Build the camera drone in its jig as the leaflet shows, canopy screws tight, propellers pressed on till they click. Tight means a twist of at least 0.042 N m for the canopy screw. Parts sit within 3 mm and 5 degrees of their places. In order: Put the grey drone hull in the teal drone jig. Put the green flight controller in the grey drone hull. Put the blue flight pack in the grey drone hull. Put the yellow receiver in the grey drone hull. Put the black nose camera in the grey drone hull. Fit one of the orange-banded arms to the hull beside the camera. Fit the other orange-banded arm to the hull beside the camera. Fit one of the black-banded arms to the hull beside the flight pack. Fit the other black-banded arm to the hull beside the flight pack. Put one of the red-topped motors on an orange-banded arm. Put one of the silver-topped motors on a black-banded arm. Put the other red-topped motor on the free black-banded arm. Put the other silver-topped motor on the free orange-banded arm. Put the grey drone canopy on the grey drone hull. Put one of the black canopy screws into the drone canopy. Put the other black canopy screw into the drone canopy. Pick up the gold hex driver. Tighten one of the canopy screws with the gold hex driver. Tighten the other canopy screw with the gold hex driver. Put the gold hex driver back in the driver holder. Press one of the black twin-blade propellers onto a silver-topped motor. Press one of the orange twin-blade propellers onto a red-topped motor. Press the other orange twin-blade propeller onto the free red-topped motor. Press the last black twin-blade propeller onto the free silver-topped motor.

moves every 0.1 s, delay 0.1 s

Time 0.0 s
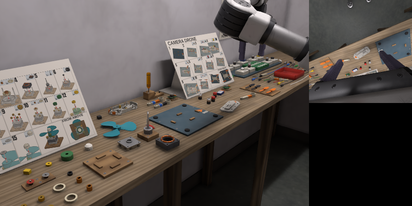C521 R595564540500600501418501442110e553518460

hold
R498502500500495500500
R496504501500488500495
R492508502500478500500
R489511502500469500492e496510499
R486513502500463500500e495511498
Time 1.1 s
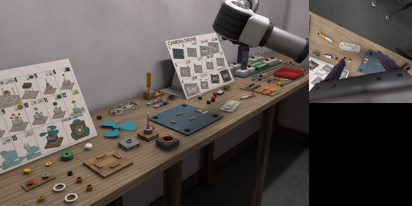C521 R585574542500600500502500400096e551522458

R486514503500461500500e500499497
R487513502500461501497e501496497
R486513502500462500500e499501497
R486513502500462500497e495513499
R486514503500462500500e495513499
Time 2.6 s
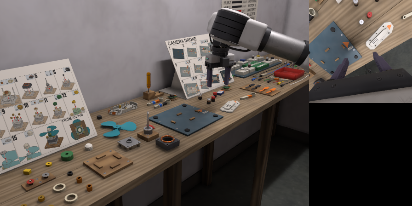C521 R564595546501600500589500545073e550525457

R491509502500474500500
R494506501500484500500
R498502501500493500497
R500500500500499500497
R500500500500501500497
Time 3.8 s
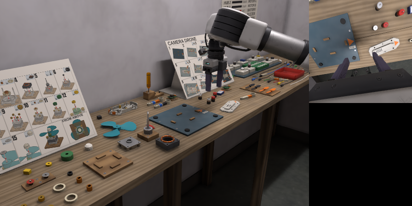C521 R561598547500600500570500572070e550524458

B532516515
B543522521
B551527526
B556529529
B557530529
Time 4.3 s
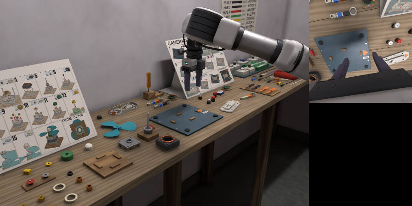C521 R535598549500600500565500576070e529524459

B555529528
B550527525
B543523522
B533517517
B521510511
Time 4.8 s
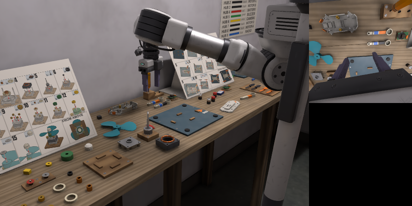C521 R492599549501600500558500582070e495524459

hold
hold
hold
hold
hold
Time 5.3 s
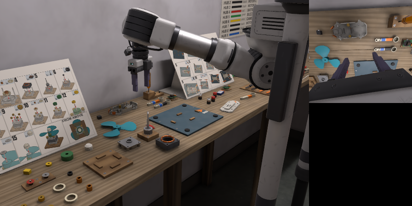C521 R485598548500600500556500583070e489524459

hold
hold
R497502501500492500500
R492505501500482500500
R488509502500472500500
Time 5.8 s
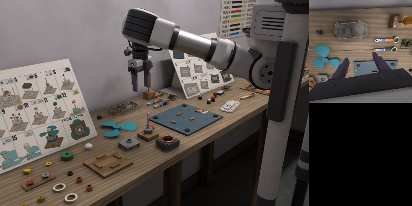C521 R484599548501600500553500585070e489524459

R486510503500465500500
R484511503500461500500
R483511503500460501500
R483512503500460501500
R483512503500460500500
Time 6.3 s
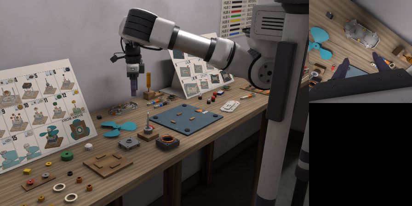C521 R475604550501600500487500599070e489525463

R484514503500460500500
R484516503500461500500
R488517503500470501500
R491515502500479501500
R495509500500489500500
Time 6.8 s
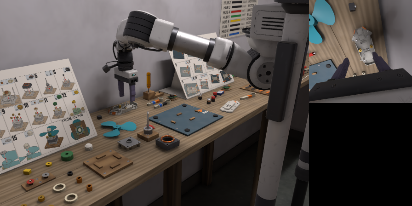C521 R468611551501600500433500575070e489527466

R498504500
hold
hold
hold
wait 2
R497504503
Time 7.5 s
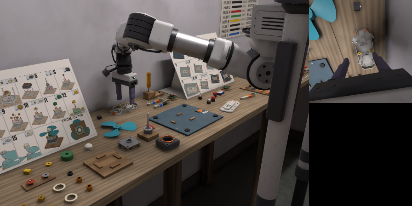C521 R467614551501600500426500568070e488528467

R493509505500501501500
R491515506
R492517505
R496516503
R498513501
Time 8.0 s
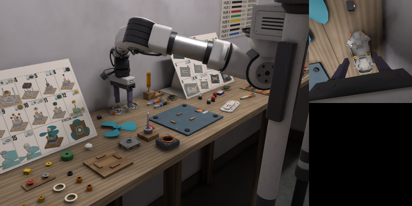C521 R464619553500600500427500568070e488532470

R499507500500500501500
hold
hold
R500500500500500500483
hold
hold
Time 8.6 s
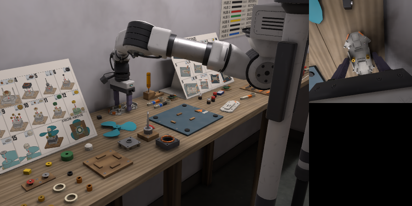C521 R464623554499600500427499568070e488534471

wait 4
R500500500500500500494
hold
hold
R500492500
R501482500500501500500
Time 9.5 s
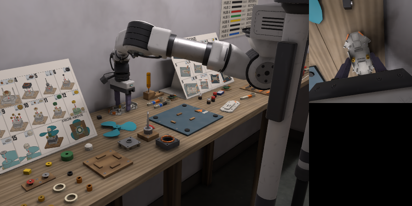C521 R464623554499600500427499568057e488534471

R504467499500505500500
R508459497500511500500
R517467494500522499500
R524482491499533499500
R528494490499538499500
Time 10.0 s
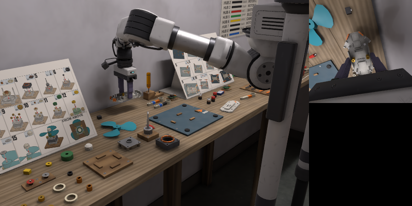C521 R469607552500600501445499583057e489526467

R529498490500539499500
R529500490500539499500
R528500490500539500500
R528500490500539500500
R529500490500539499500
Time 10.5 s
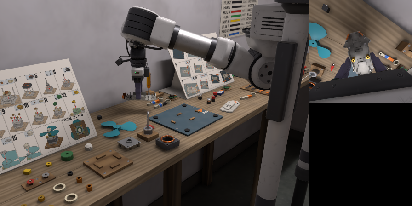C521 R483606547500600500512500599057e489524460

R529500489499539499500
R529500489499539499500
R528500490500539500500
R528500490500539500500
R529500490500539499500
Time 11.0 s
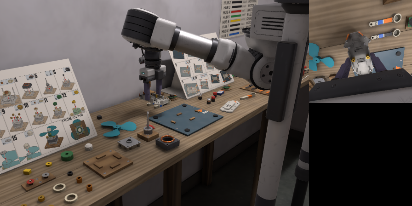C521 R498606541499600500574500567057e489524454

R529500490500539499500
R528500490500538499500
R528500490500538500500e498506495
R529500490499539500500
R529500490499539500500
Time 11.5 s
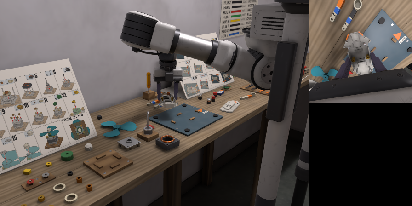C521 R513606536499600500600501504057e488526451

R529500490500539500500
R528502489500539499500
R527511490500537499500
R524520492500533499500
R516523495500521500500
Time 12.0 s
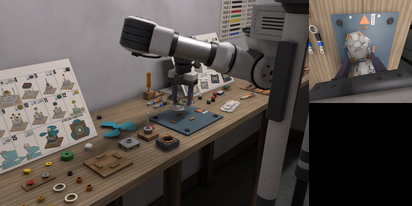C521 R528609530500600500580501439057e487529451

R507520497500509500500
R502512499
hold
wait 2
R499500500
hold
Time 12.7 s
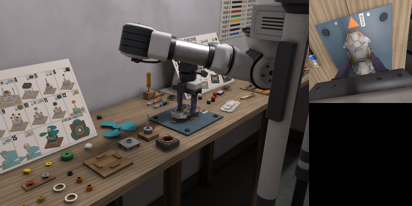C521 R530616530500600501571501429057e486533454

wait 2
R500504499
R499507498500500499500
R499507498
R499504500
R500503500
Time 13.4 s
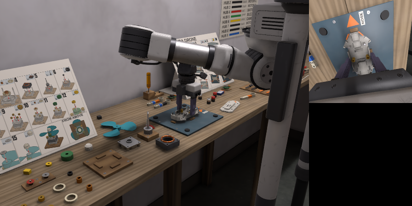C521 R530618529501600500571500429057e486535453

R500503500
R500503500
R500503500
hold
hold
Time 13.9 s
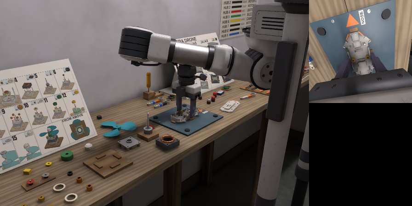C521 R530620529501600500571500429057e486536453

hold
R500502500
R500503500500500500510
R500503500500500500509
hold
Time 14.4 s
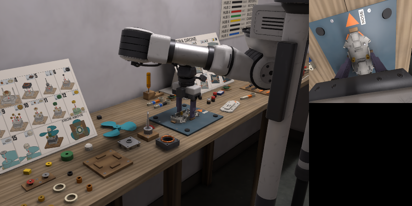C521 R530621529501600501571500429058e486536454

hold
hold
hold
R500491500
R501481502
R506471509
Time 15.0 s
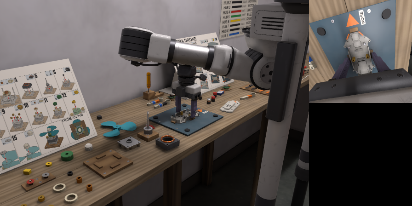C521 R530619529501600501571500429066e486536453

R513468520500500500495
R522478534
R529492543500500500492
R533500548
R533500549500500500497
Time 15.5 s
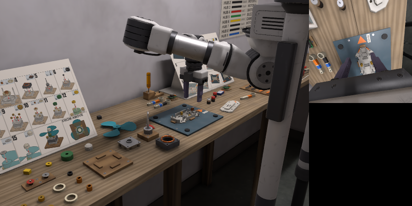C521 R540608544501600500571500429058e488530468

R532500548
R532500548500499500497
R532500548
R533500549501500500497
R533500548
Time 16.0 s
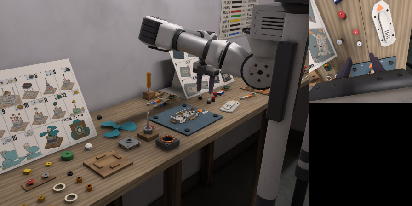C521 R557608569501600500571499430049e498533498

R532501548501500501496
R532501548
R532500549501500500497
R532500549
R531500549501500500497
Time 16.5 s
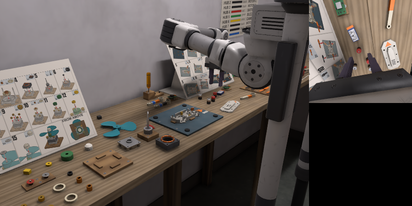C521 R574608594500600500571500430042e516537522

R532500549
R532501549501500501497
R531505546
R527509543
R518514529
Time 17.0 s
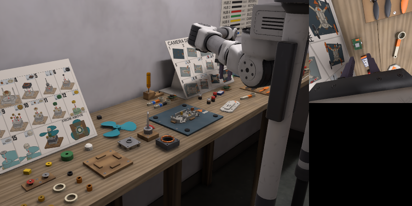C521 R591610618500600499571500430036e543543539

R508517515
R500512505
R499504502
hold
hold
hold
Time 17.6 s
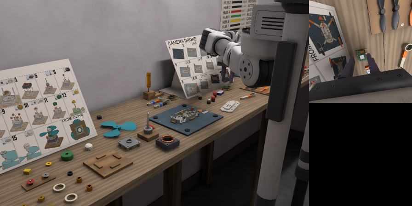C521 R595615624500600500571500430036e555548543

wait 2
R501504500
R502509499
R503513499
R502514499
R501513500
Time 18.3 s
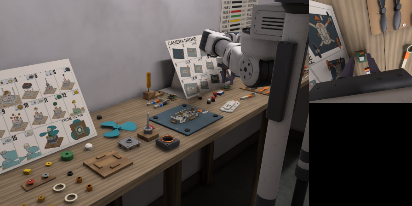C521 R595618624500600500571501430036e555550543

R500510500
R500505500
R500502500
hold
R500500500500501499486
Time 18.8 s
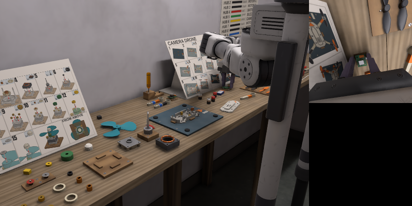C521 R596622624500600500571500430036e556552543

hold
R500500500500500500500
hold
hold
R500500500500500500494
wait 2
R500492500
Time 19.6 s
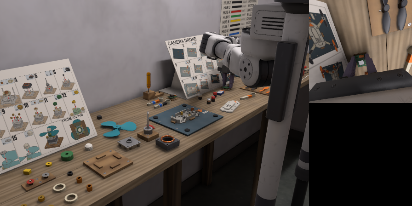C521 R596622624500600500571500430028e555552543

R499482499
R494469492
R488464483
R479475469
R472490458
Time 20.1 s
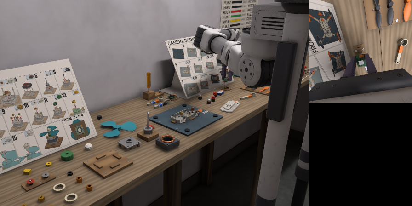C521 R593610619500600501571501430028e549545541

R467499453
R467500452
R468501451
R468501452
R467500452
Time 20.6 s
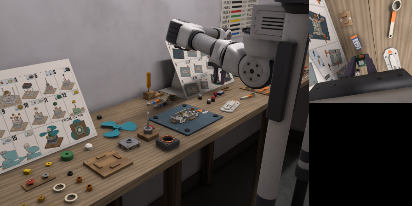C521 R574609593500600502571501430028e517537523

R467500452
R468500452
R468500452
R468501452
R467501452
